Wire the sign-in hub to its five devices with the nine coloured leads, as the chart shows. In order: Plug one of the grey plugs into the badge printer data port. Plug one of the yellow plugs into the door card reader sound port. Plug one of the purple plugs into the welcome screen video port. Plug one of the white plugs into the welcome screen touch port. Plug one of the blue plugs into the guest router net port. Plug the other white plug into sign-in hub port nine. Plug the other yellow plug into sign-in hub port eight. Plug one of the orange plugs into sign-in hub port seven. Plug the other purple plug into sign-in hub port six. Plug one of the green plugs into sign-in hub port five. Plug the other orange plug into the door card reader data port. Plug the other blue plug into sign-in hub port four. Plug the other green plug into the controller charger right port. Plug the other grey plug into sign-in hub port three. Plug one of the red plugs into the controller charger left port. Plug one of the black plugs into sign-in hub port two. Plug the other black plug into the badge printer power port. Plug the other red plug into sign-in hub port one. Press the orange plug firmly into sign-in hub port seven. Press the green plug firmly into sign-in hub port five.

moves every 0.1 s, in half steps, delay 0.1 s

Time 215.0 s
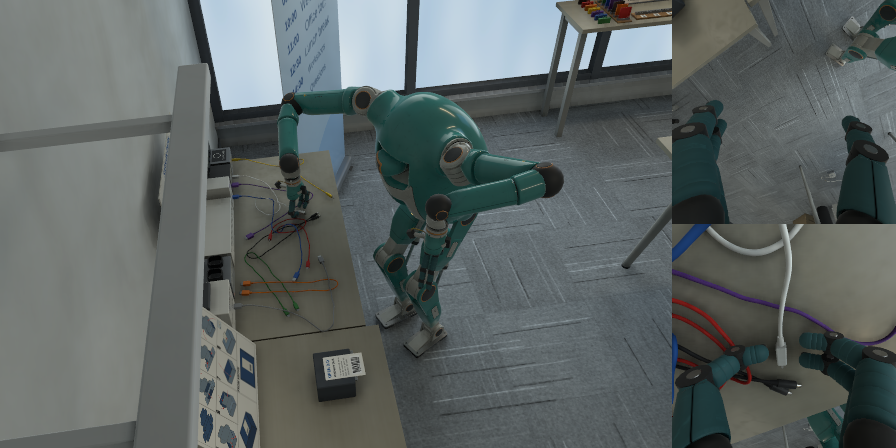C543 R448891678506600497538500592030t500476629i512523631m488523631e446819754 L557834549500600500543500590126t500575645i512426647m488426647e630768564

R505500511
R505500513
R505500513
R505500513
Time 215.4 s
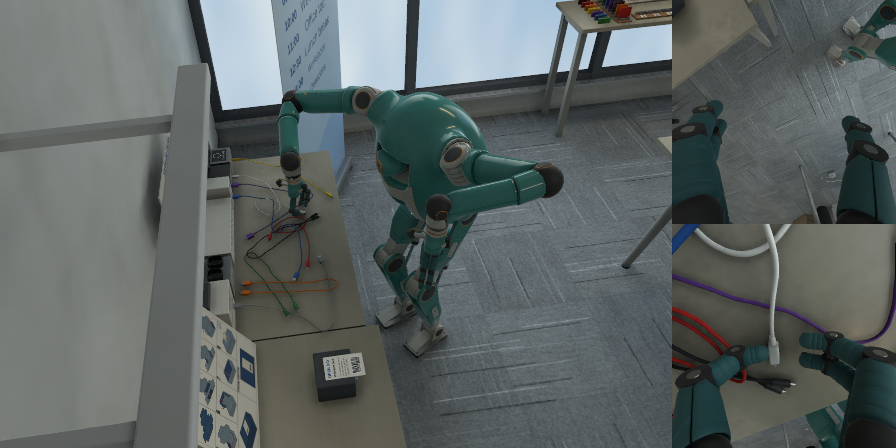C543 R449891680507600497539500592030t500476629i512523631m488523631e446818756 L557834549500600500543500590126t500575645i512426647m488426647e630768564

R504500512
R503500507t500501500
hold
R499502497
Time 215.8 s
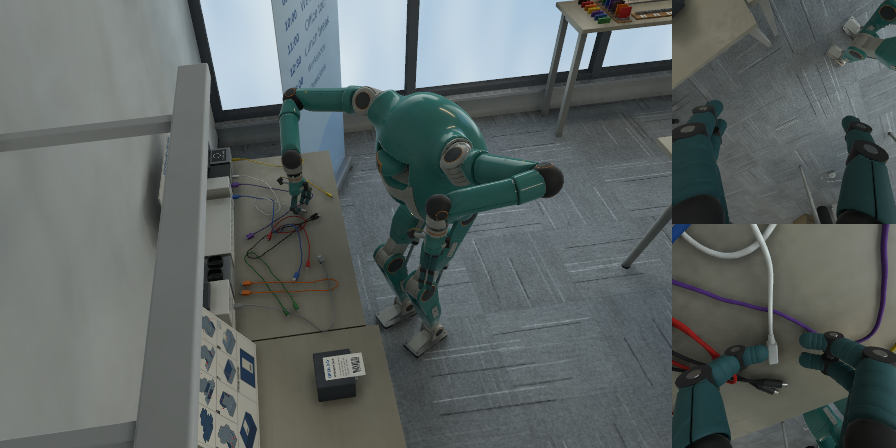C543 R450891683507600497539500592029t500476629i512523631m488523631e447816758 L557834549500600500543500590126t500575645i512426647m488426647e630768564

R497506493
R497508493
R498510496
R498512496
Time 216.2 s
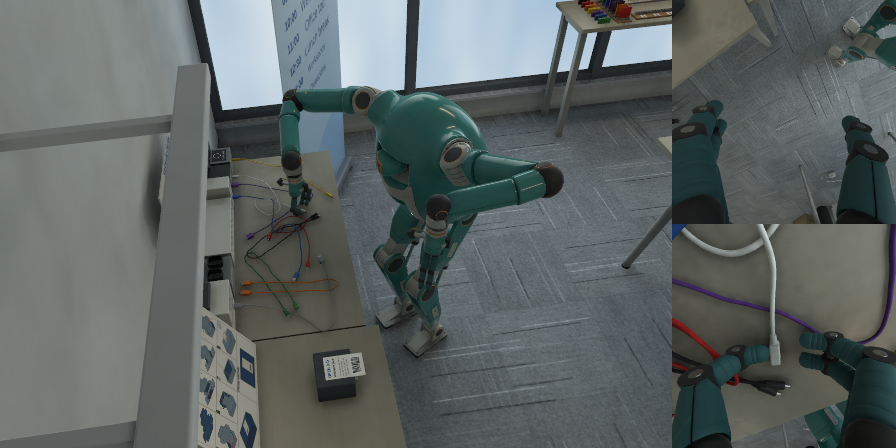C543 R449892682507600497539500592029t500477629i512523631m488523631e447818757 L557834549500600500543500590126t500575645i512426647m488426647e630768564

R498512499
R500508500
hold
Rt500499500
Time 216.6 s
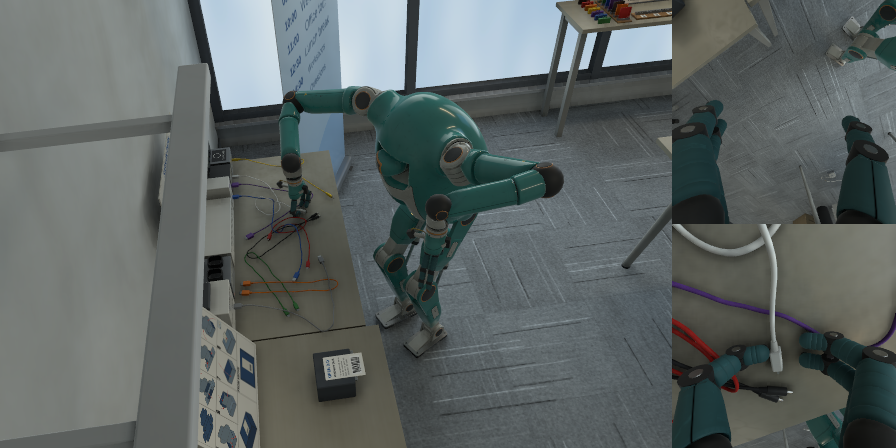C543 R449894681506600497539500592029t500477629i512523630m488523631e447819756 L557834549500600500543500590126t500575645i512426647m488426647e630768564

hold
Rt500499501
Ri500500501
Rt500502501i500498501m500498500
R498496496500498500500t500504501i500496501m500495500
R495490489500494500500i500495500
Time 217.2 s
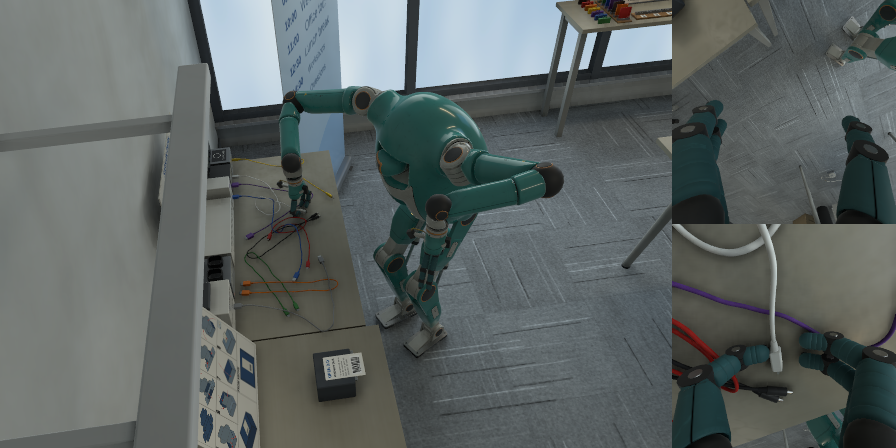C543 R449894681506600497539500592028t500477629i512522630m488522631e447819756 L557834549500600500543500590126t500575645i512426647m488426647e630768564

R495484487t500502499i500498499m500498499
R494482488t500504497i500497498m500497498
R494486488t500498500i500499500m500499500
R495492487t500500499i500498500m500498500
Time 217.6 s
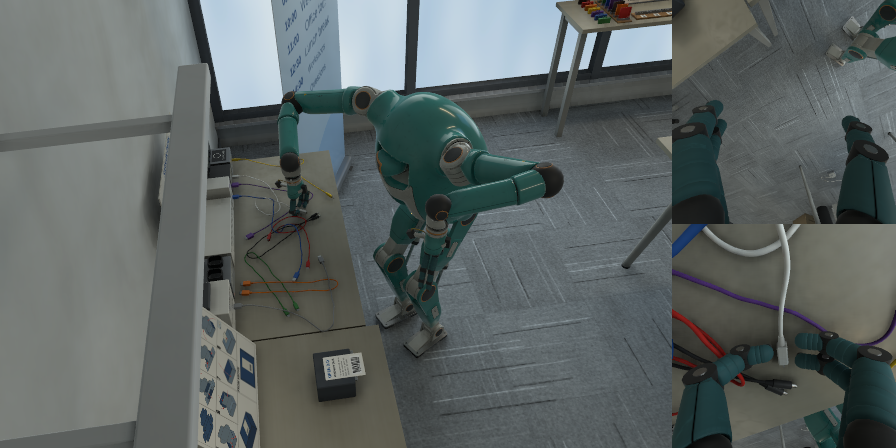C543 R448891679506600498536500593020t500481629i512518630m488518630e446818755 L557834549500600500543500590126t500575645i512426647m488426647e630768564

R496496488t500500501i500500501m500500501
R497500491t500502500i500499500m500499500
Rt500500501i500500501m500501501
hold
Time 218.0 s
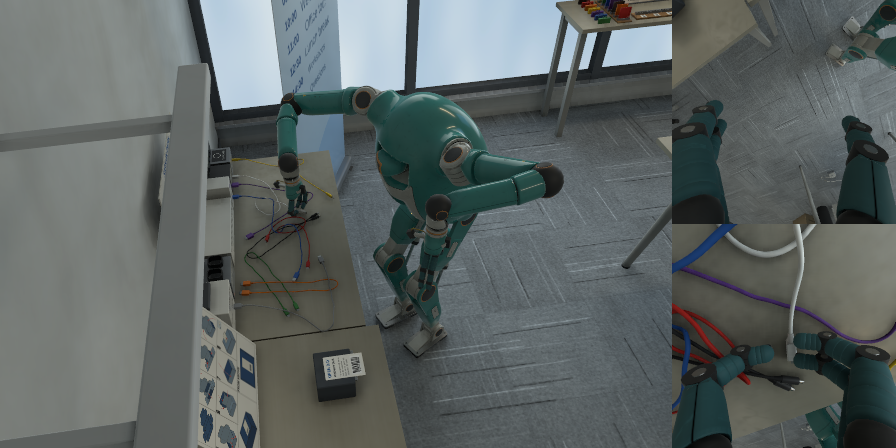C543 R447890677506600498536500593018t500482629i512517630m488517630e445819752 L557834549500600500543500590126t500575645i512426647m488426647e630768564

hold
hold
hold
R498502499500498500500
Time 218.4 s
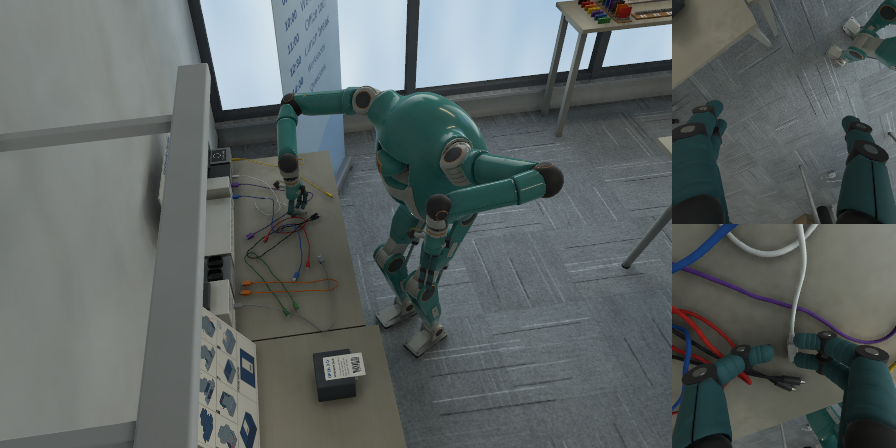C543 R447890676506600498536500593019t500481629i512517631m488517631e445819752 L557834549500600500543500590126t500575645i512426647m488426647e630768564

R498504496500496500500
R498506496500496500500
R500506500
hold
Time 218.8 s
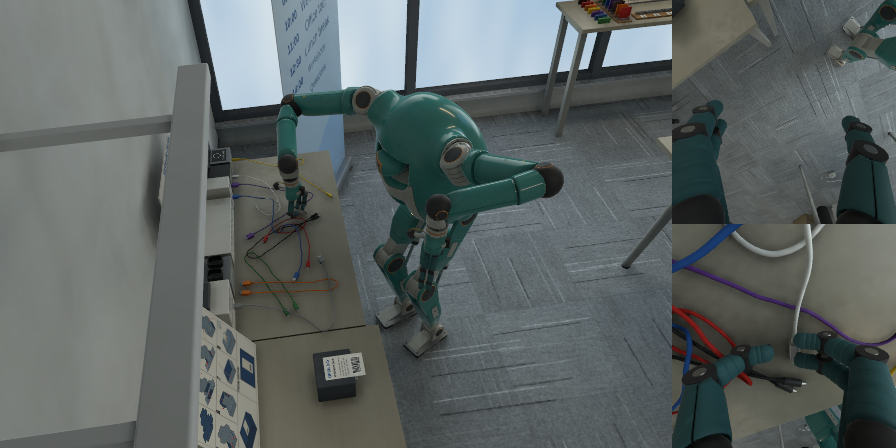C543 R447891676506600498534500594019t500481629i512517631m488517631e445819752 L557834549500600500543500590126t500575645i512426647m488426647e630768564

hold
R502502501
R502502504
R503500507
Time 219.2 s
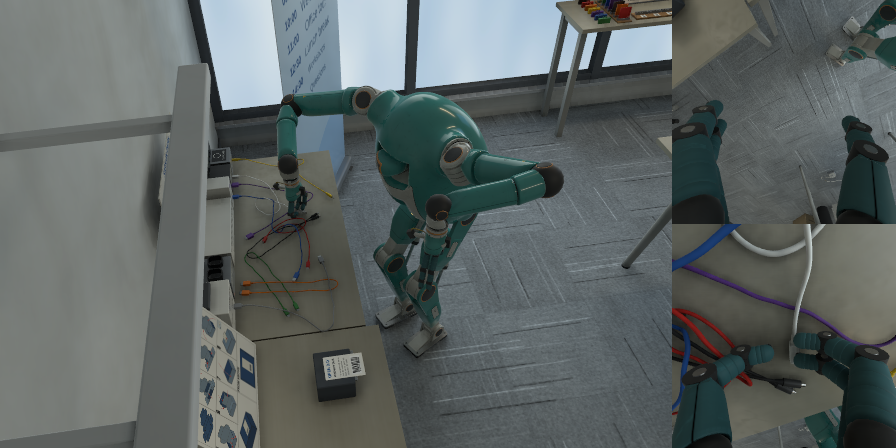C543 R447891676506600498534500594019t500481629i512517631m488517630e445820752 L557834549500600500543500590126t500575645i512426647m488426647e630768564

R503500507
R503502507m500502501
R501504506
R503504507
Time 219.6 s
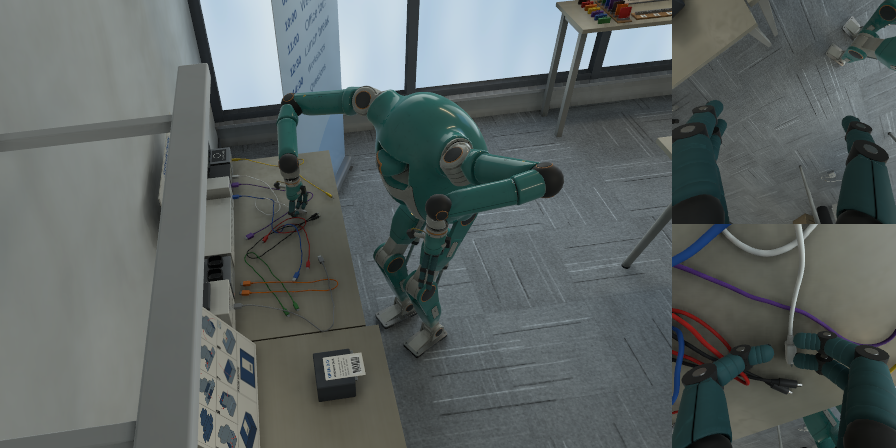C543 R447891677506600498534500594019t500481629i512517631m488517630e445819753 L557834549500600500543500590126t500575645i512426647m488426647e630768564

R502506508m500502502
R502506508
R503506509m500500501
R504506508
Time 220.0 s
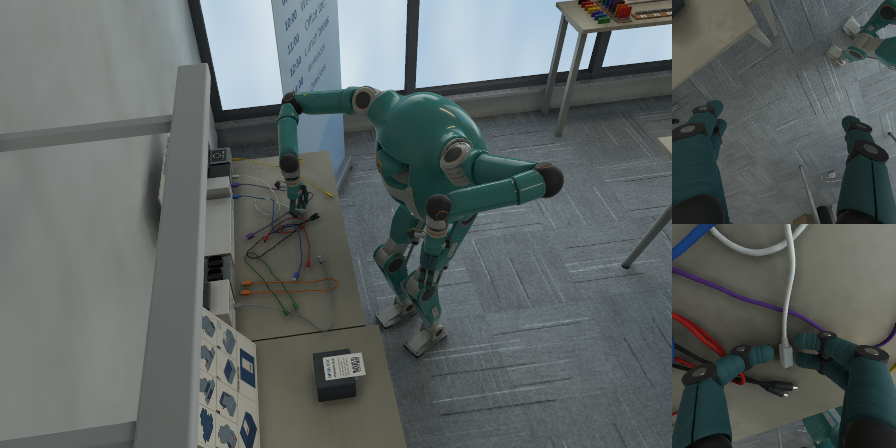C543 R448892679506600498534500594020t500481629i512517631m488519631e446819754 L557834549500600500543500590126t500575645i512426647m488426647e630768564

R503508507t500504500i500495499m500495499
R501508506t500505500m500494499
R499508504i500495500m500494499
R501506503t500503500i500495500m500495500
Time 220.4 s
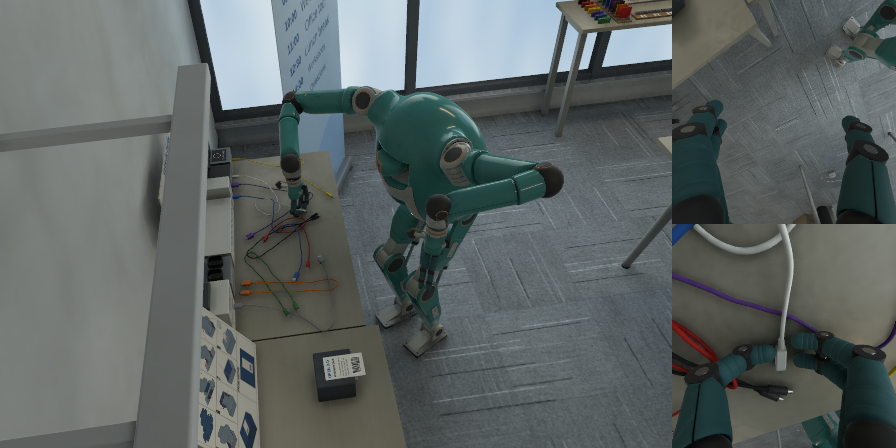C543 R448893681506600498534500594013t500484629i512514630m488515631e446819756 L557834549500600500543500590126t500575645i512426647m488426647e630768564

Rt500503500i500496500m500495500
Rt500500501i500496500m500495500
Rt500499500i500499500m500499499
Rt500503498i500497499m500497498
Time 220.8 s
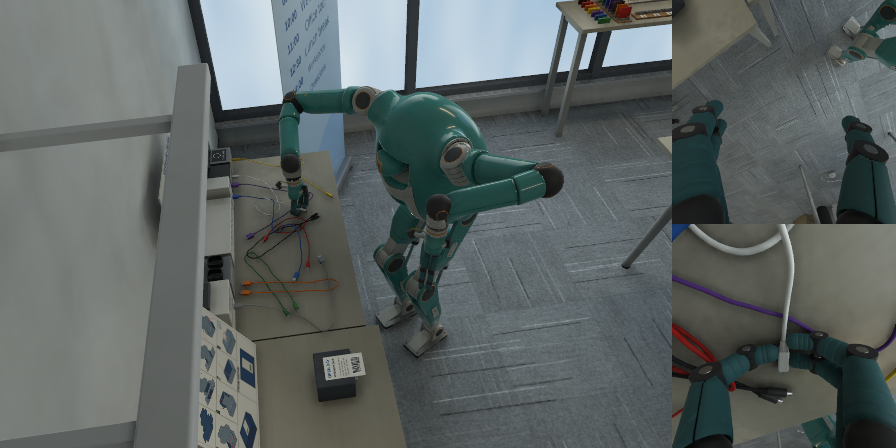C543 R448894681506600498534500594007t500486629i512510630m488511631e446819756 L557834549500600500543500590126t500575645i512426647m488426647e630768564

R502500501t500506497i500495498m500495497
R502490501t500507497i500495498m500494497
R498476499
R494462491t500507496i500495497m500494497
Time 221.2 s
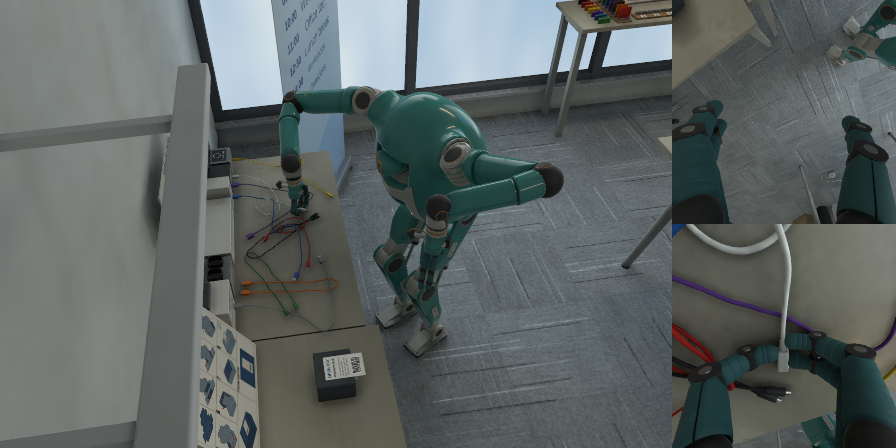C543 R449893681506600498534500594005t500487629i512509630m488510630e446818756 L557834549500600500543500590126t500575645i512426647m488426647e630768564

R491456484
R489464480
R491478482
R494490488
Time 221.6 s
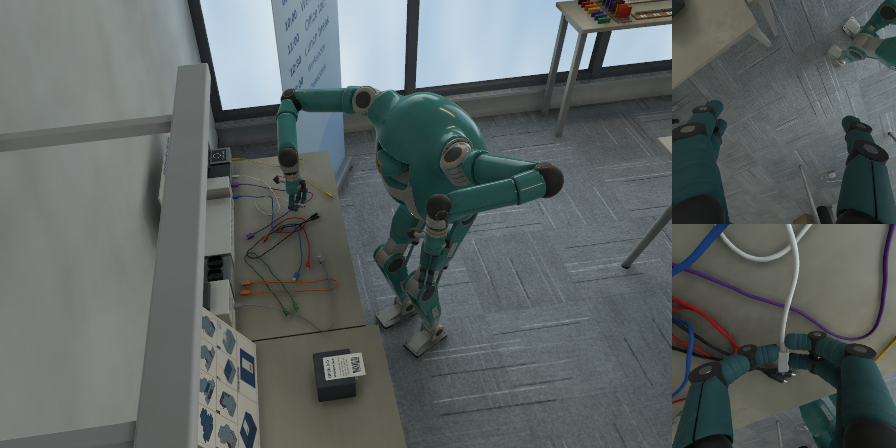C543 R447885678506600498534500594005t500487629i512509630m488510630e445815754 L557834549500600500543500590126t500575645i512426647m488426647e630768564

hold
hold
hold
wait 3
R487488484500518500500
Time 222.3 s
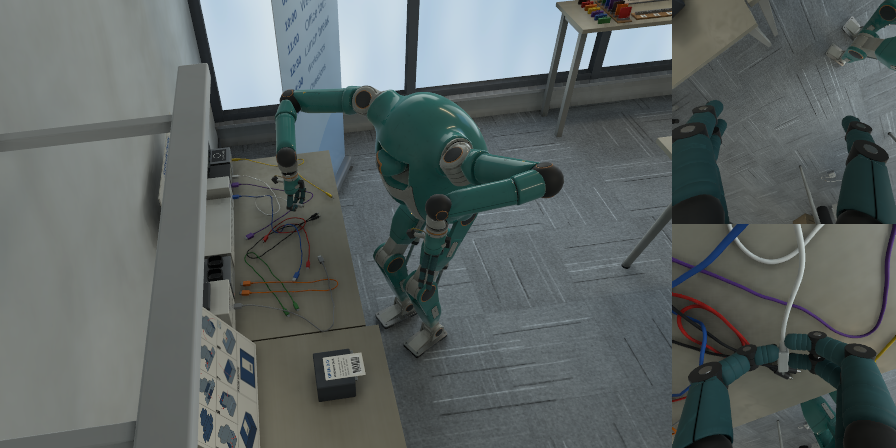C543 R446884677506600498534500594005t500487629i512509630m488510630e444815753 L557834549500600500543500590126t500575645i512426647m488426647e630768564

R472478466500538500500
R462472457500554500500
R456474458501566503500
R455478464501570503500
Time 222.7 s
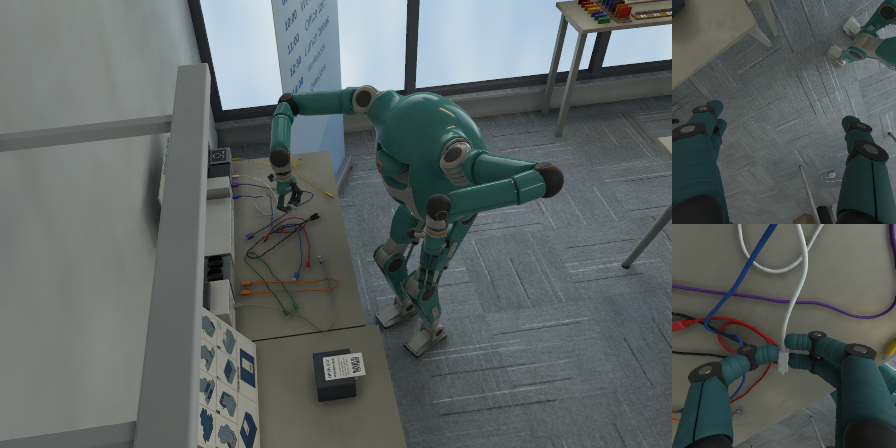C543 R440879670506600496562500579005t500487629i512509630m488510630e443816748 L557834549500600500543500590126t500575645i512426647m488426647e630768564

R453484470501572503500
R453490477501572503500
R453496484501572503500
R451500490501572503500
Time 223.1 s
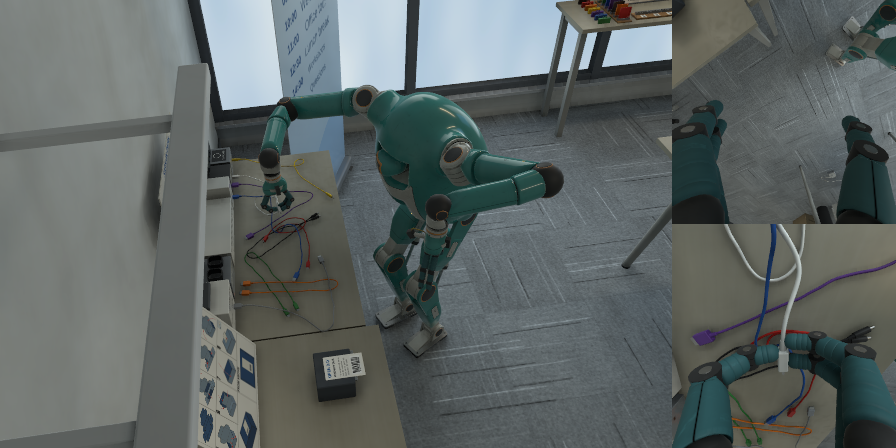C543 R429876664503600494594500535005t500487629i512509630m488510630e441817742 L557834549500600500543500590126t500575645i512426647m488426647e630768564

R451504493501570503500e496500488
R451508497501570503500e498500489
R450510502501572503500
R449514506501572503500
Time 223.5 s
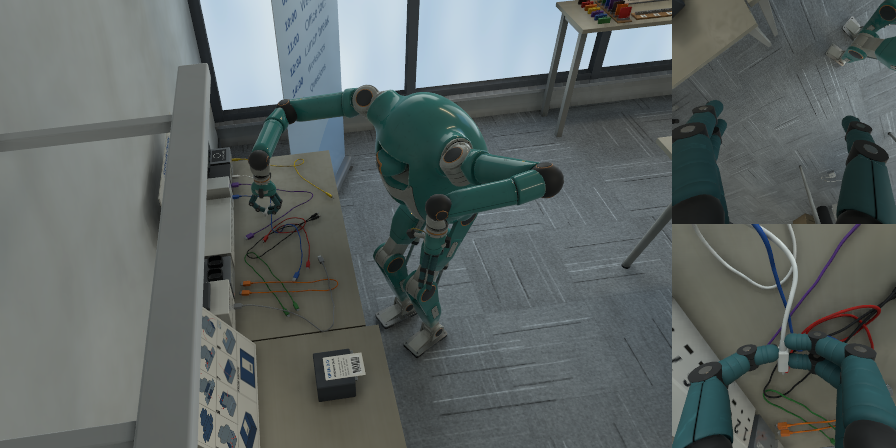C543 R418877663499600493598500482005t500487629i512509630m488510630e440818739 L557833549500600500543501590126t500575645i512426647m488426647e630768564

R450522509499572502500
R449526513501572503500
R450534516501570503500
R455542512501560503500
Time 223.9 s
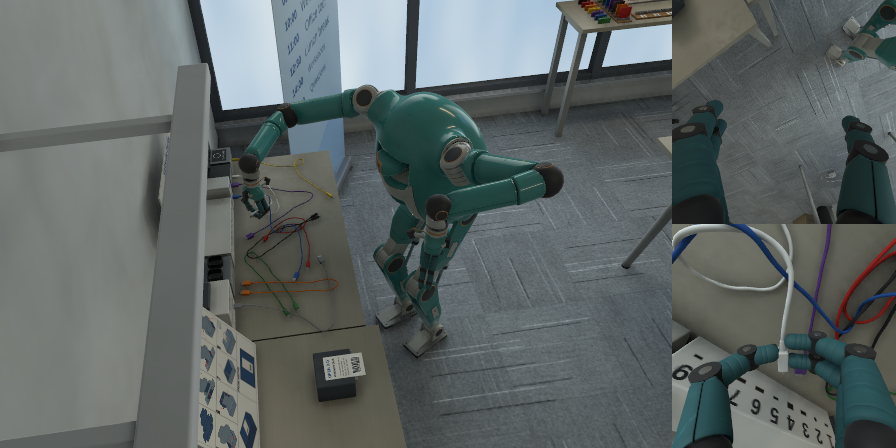C543 R407882665495600495574500433005t500487629i512509630m488510630e441820737 L557834549500600500543500590126t500575645i512426647m488426647e630768564

R464546509502548501500
R478544507500528500500
R489538505499512502500
R496522502
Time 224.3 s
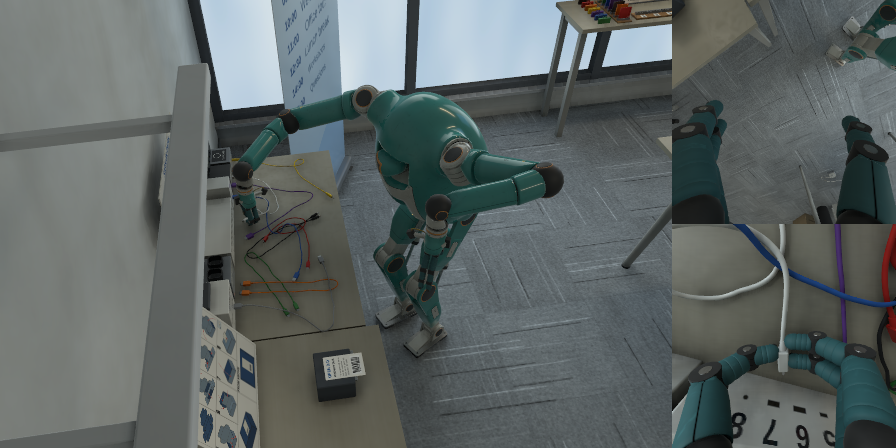C543 R400891667495600496551500414005t500487629i512508630m488510630e442825734 L557834549500600500543500590126t500575645i512426647m488426647e630768564

hold
hold
hold
Rt500506497i500496498
Rt500501498i500501499m500500498
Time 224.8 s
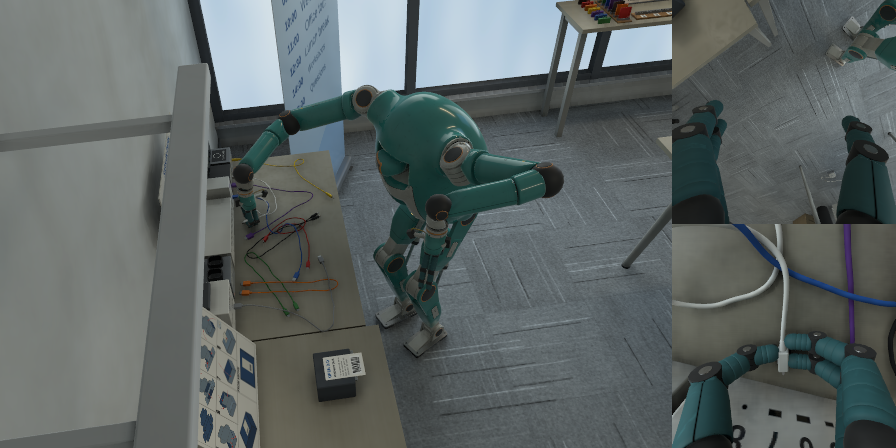C543 R400893667494600496550500414005t500487629i512508630m488510630e442826734 L557834549500600500543500590126t500575645i512426647m488426647e630768564

Rt500495500i500508501m500507500
Rt500492501i500511501m500510500
Rt500492502i500510501m500509501
Rt500496500i500505500
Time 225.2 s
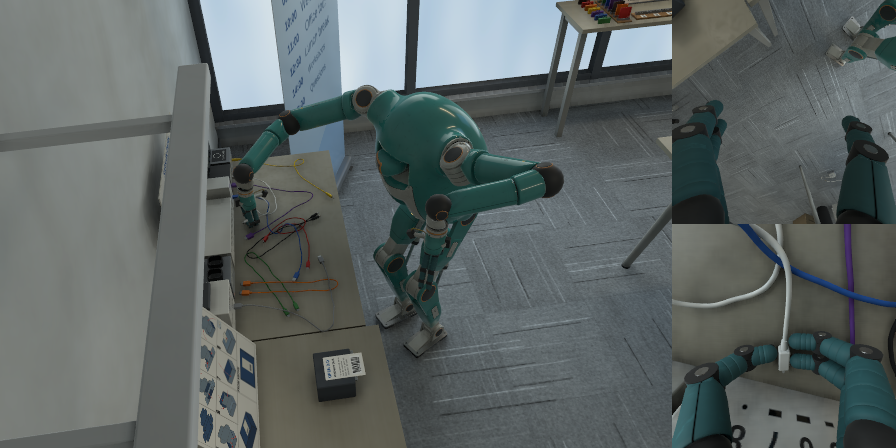C543 R400893667494600496550500414015t500483629i512515630m488515630e442826734 L557834549500600500543500590126t500575645i512426647m488426647e630768564

Rt500499500m500502500
hold
hold
hold
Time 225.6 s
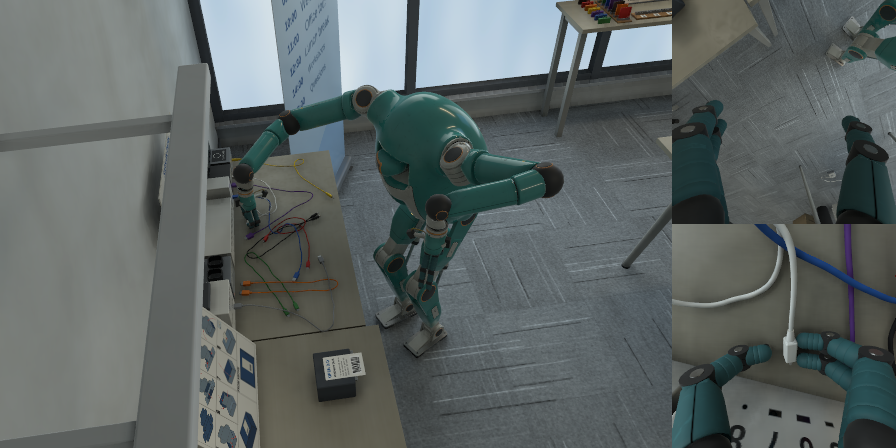C543 R400893667494600496550500414024t500479629i512520631m488520630e442826734 L557834549500600500543500590126t500575645i512426647m488426647e630768564

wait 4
R506492495
R512484489
R515478493
R514478497
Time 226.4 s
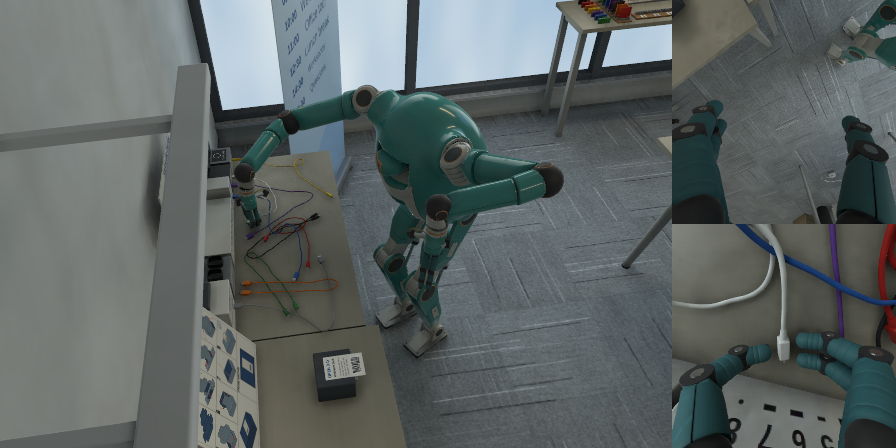C543 R402891666494600496551500414024t500479630i512520630m488520630e442826734 L557834549500600500543500590126t500575645i512426647m488426647e630768564

R516478501
R516482501
R510492502
hold
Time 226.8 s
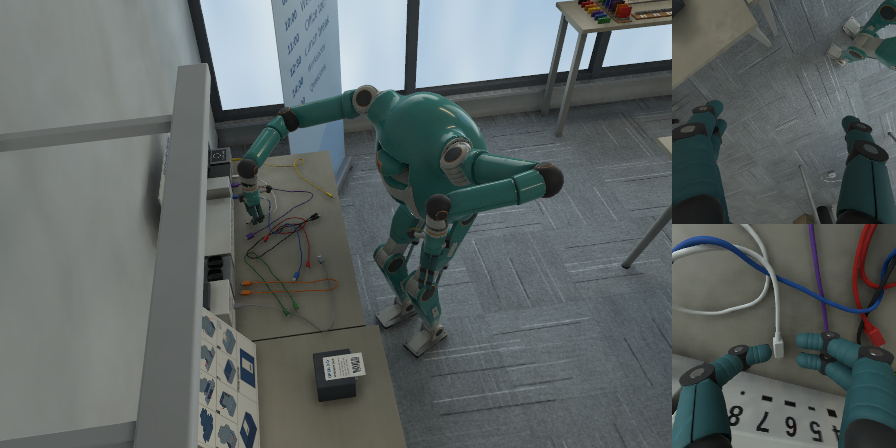C543 R405887666494600496551500414024t500479630i512520630m488520630e442824736 L557834549500600500543500590126t500575645i512426647m488426647e630768564

hold
hold
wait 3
R494502505501502498500t500506500i500495500m500495500
R488506511502506497500
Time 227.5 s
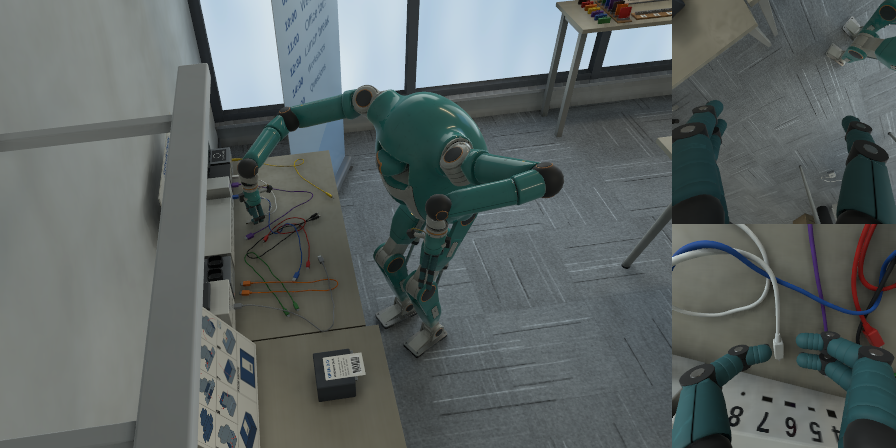C543 R405887666494600496550500414024t500479630i512520630m488520630e442824736 L557834549500600500543500590126t500575645i512426647m488426647e630768564

R486510513502506497500i500495500m500495500
R486510513501506498500t500503500i500495500m500495500
Rt500502500i500495500m500495500
Rt500503500i500495500m500495500
